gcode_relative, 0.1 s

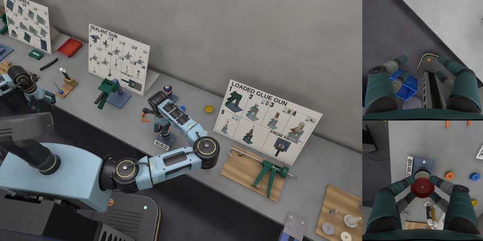R 410 -265 124, 0 0 -100, 99 -17 0, 27, tips 19 -22 130, 19 21 130, -19 21 130, -19 -22 130. L 421 328 191, 0 0 -100, 34 -94 0, 59, tips 19 37 131, 19 -38 131, -19 -37 131, -19 37 131. Base. Camera -160 -485 1180, 50 12 -86, 15 -99 -5

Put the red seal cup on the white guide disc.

T1 G91 G1 X0.0 Y-0.1 Z-2.1 A0.0 B0.0 C0.0 S11.9
T2 G91 G1 X0.0 Y0.0 Z0.0 A0.0 B0.0 C0.0 S58.4
